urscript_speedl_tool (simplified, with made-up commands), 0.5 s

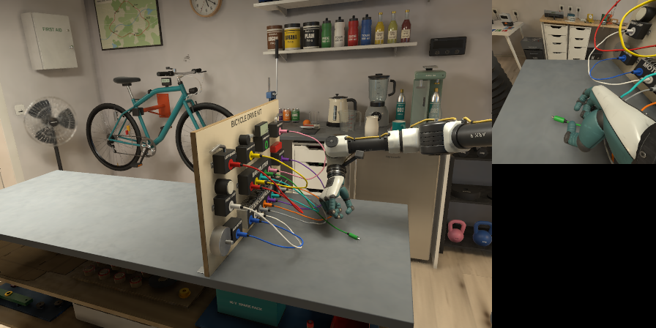R 291 501 1018, 33 87 -37, -76 1 -65, 12, tips 18 27 107, 18 66 108, 6 44 74, -10 40 66, -21 39 59. Base. Camera 560, -2 29 96, 100 5 0

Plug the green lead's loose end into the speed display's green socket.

speedl(in_tool([-0.006, 0.013, 0.106, -0.01, -0.02, -0.03]), a=5)
rq_move(222)
set_thumb([0.000, 0.000, 0.000])
set_index([0.000, 0.000, 0.000])
set_middle([0.000, 0.000, 0.000])
set_ring([0.000, 0.000, 0.000])
set_little([0.000, 0.000, 0.000])
set_base([0.000, 0.000, 0.000])
